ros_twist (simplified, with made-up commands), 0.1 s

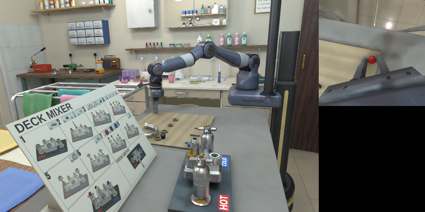R 529 508 23, 4 2 -100, 45 -89 0, 33. Base. Camera 64 1676 416, 34 -90 -28, -94 -34 -4

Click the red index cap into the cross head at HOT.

twist: {linear: {x: 0.000, y: 0.000, z: 0.000}, angular: {x: 0.00, y: 0.00, z: 0.00}}
gripper: {position: 0.000}
cmd_vel: {linear: {x: 0.000, y: 0.000}, angular: {z: 0.00}}
